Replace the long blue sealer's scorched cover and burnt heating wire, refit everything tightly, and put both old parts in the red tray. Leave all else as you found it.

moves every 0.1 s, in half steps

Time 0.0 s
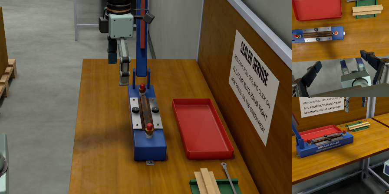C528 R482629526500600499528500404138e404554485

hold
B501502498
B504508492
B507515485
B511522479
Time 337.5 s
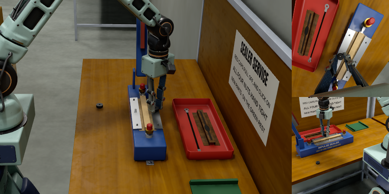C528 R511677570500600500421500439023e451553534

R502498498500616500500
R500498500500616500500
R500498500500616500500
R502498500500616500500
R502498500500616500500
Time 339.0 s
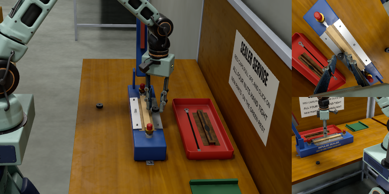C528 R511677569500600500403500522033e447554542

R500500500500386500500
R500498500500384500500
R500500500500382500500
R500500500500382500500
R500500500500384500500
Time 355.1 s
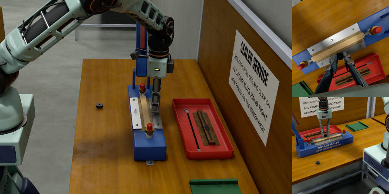C528 R511677570500600500521500598023e468564506

R500500500500616498500
R500500500500616498500
R500500500500616498500
R500500500500618498500
R500500500500618498500
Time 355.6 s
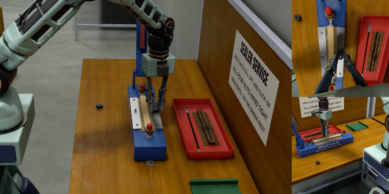C528 R511677570500600500596500526023e463558515

R502500500500618498500
R502500500502616498500
R502500500500614498500
R502500500500616498500
R502500500500616498500
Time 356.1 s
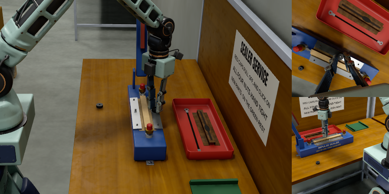C528 R511677570499600500567500426023e457555523

R502500500500616498500
R502500500500618500500
R502500500500618500500e485496523
R502500500500618498500
R502500500500618500500
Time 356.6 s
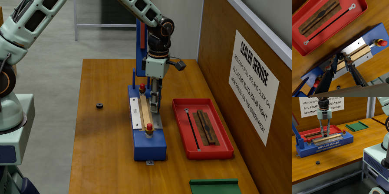C528 R511677570500600500464500407023e453554531

R502500500500616500500
R502500500500618498500
R500500500500616498500
R500500500500616500500
R500500500500616500500
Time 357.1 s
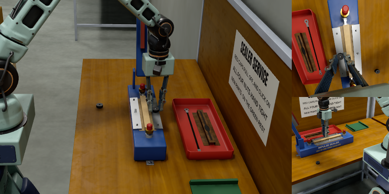C528 R511677569500600500401500489023e448554539

R500500500500618500500
R500500500500618500500
R500500500500610500500
R500500500500568500500
hold
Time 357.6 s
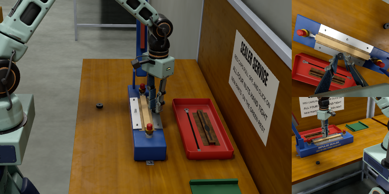C528 R511677569500600500434500575023e444555546

hold
R500500500500500500500
R500500500500498500510
R500498500500482500500
R500498500500458500500
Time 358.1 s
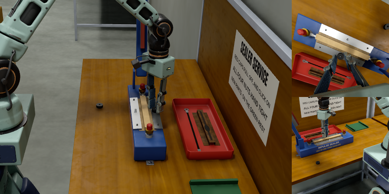C528 R511677569500600500428500569033e445555546

R500500500500426500500
R500500500500398500500
R500500500500386500500
R500500500500382498500e518496465
R500500500500382498500
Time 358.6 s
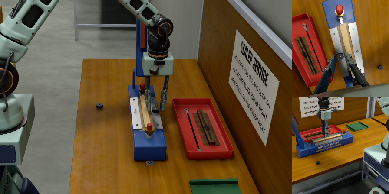C528 R511677570500600500402500478033e448553539

R500498498500384500500
R500500500498384500500
R500500500498384500500
R500500500500384500500
R500500498500384500500
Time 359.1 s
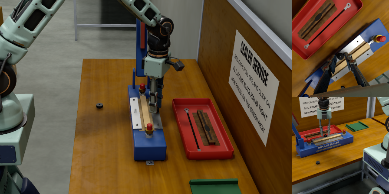C528 R511677570500600500475500403033e452553531

R500502500498384500500
R500500500498384500500
R500500500500384502500
R500500498500384502500e524508465
R500500500500384500500
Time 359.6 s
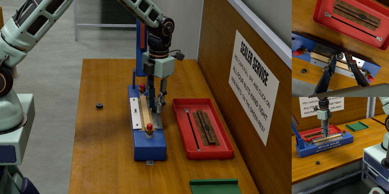C528 R511677569500600500575500434033e457555523

R500500500500384500500
R500500500498384500500
R502500500500384500500
R500500500500386500500
R500500500500384500500
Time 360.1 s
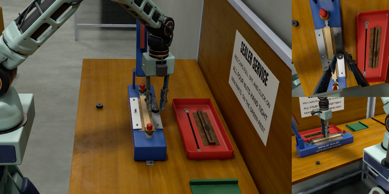C528 R511676570500600500593500537033e462558515

R500502502500382500500e524522465
R500500500500384500500
R500500498500384500500
R498500500498382500500
R500502500498382500500
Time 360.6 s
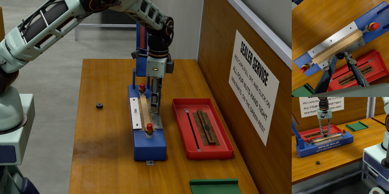C528 R511676570500600500509500600033e468563506

R500502502500392500500
R500500500500432502500
hold
R500500500500498500500
hold
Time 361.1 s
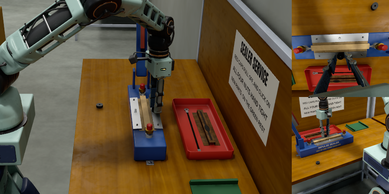C528 R511676570500600500468500595033e471567502

R500500500500504500467
R500502500500518500500
R500502500500540500500
R500502500500574500500e491488513
R500504500500600500500
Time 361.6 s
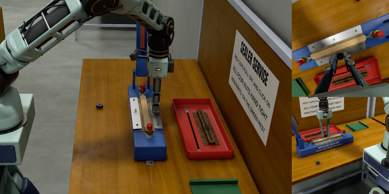C528 R511676570500600500510500600025e470565504

R500504500500612500500
R500506500500616498500
R500506500500616498500
R500506500500614500500
R500506500502614500500
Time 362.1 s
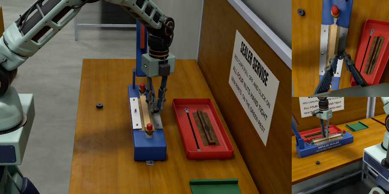C528 R511677570500600500592500538025e464559513

R500506500500616498500
R500506500500616498500
R502506500500614498500
R502506500500614498500
R502506500500616498500
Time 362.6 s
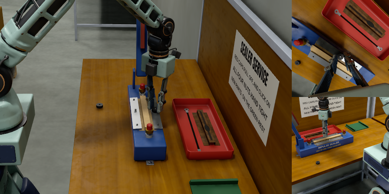C528 R511677570500600500577500436025e459556521

R500506500500618500500
R500506500500614500500
R500506500500616500500
R502506500500618500500
R502506500500620500500e487498525
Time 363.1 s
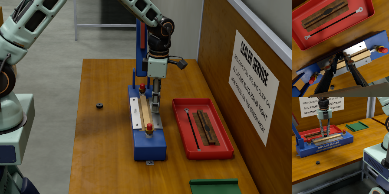C528 R511677570500600500479500402025e454554530

R500506500500618500500
R498506500500616500500
R498506500500618500500
R500506502500618500500
R500506502500620500500
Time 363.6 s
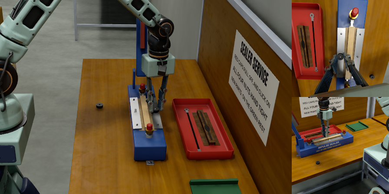C528 R511677569500600500404500471024e450553537

R500506502500620500500
R500506500500614500500
R500504500500572500500
R500504502500528498500
hold
